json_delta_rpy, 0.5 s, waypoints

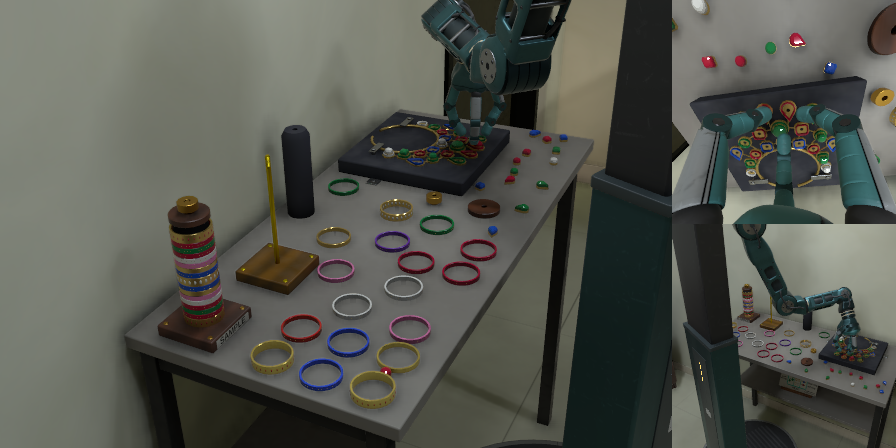R 427 -211 80, 0 0 -100, 26 96 0, 34, tips 0 -26 152, 22 13 153, -22 13 152. Base. Camera -603 914 739, 69 -53 -49, -62 -78 -5

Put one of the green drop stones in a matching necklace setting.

{"arm": {"position": {"x": -133.4, "y": -31.4, "z": -13.6}, "rotation": {"roll": 0.0, "pitch": 0.2, "yaw": -9.8}, "grip": 0.24, "thumb": {"thumb_x": 0.0, "thumb_y": -0.3, "thumb_z": 0.0}, "index": {"index_x": 0.7, "index_y": 0.2, "index_z": -0.3}, "middle": {"middle_x": -0.5, "middle_y": 0.6, "middle_z": 0.0}}, "base": {"forward": 0.2, "left": 0.0, "turn_left": 0.0}}
